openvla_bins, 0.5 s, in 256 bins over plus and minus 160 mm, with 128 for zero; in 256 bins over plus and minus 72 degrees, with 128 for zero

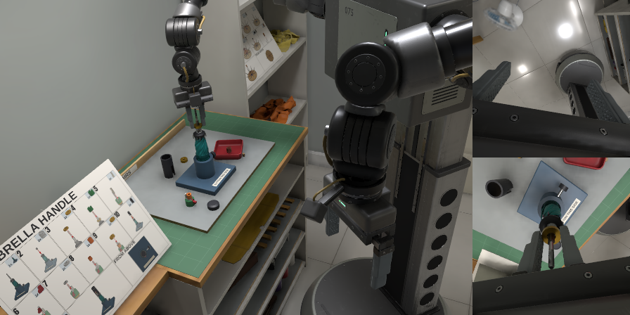R -120 -108 1388, 10 82 56, 95 -25 20, 25. L 180 144 687, 10 82 56, -37 -49 79, 110. Base. Camera 902, -10 -82 -56

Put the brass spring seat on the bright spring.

128 130 129 128 128 128 46 128 128 128 128 128 128 255 128 128 128
